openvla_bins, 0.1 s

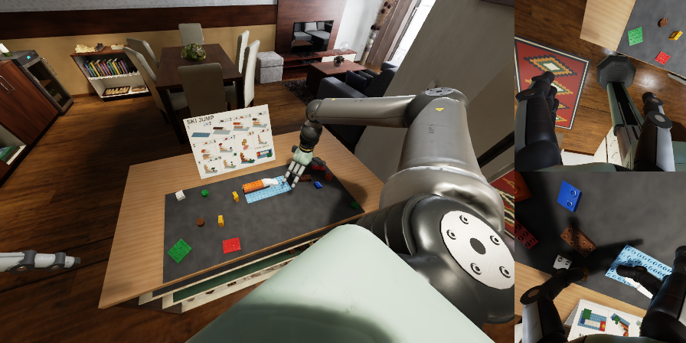R 197 2 811, -2 66 75, -61 59 -53, 43, tips 0 -31 129, 23 102 129, 0 30 131, -23 100 131. L -372 177 250, 0 67 74, 84 -40 36, 126, tips 0 76 145, 23 -74 147, 0 -74 147, -23 -74 147. Base. Head -33 48. Camera 690, 0 -67 -74

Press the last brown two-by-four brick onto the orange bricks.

136 128 131 128 109 107 88 128 128 128 128 128 128 128 128 128 128 128 128 128 128 128 128 128 128 255 128 128 128 128 128 128 128 128 128 128 128 128 128 128 128 128 128
